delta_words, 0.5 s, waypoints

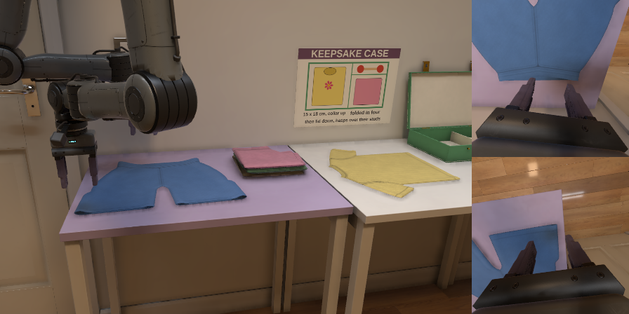R -379 369 854, 0 100 0, -97 0 -25, 59. L -287 325 1158, 0 100 -1, -100 0 -4, 59. Base. Camera 455, 0 33 94, 100 -1 0

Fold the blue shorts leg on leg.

R down 22 cw 1 close 15 L left 50 down 45 ccw 7 close 15 B500500500
